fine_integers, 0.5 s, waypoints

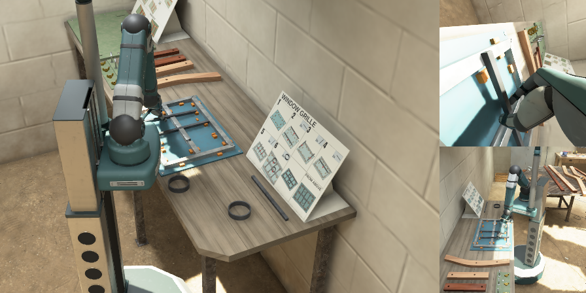R 132 486 29, 45 23 -86, -46 89 0, 12, tips 15 28 124, 15 65 125, 6 44 72. Base. Camera 328 -1596 1431, 2 80 -60, 100 -2 0
13156,48641,2870,-6161,25412,1705,1155,1487,2772,12443,1519,6488,12529,643,4366,7150,0,0,0

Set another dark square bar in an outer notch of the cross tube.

12867,48526,2875,-6166,25466,1700,292,1508,3387,12451,1521,5984,12529,645,4376,7413,-2,0,2
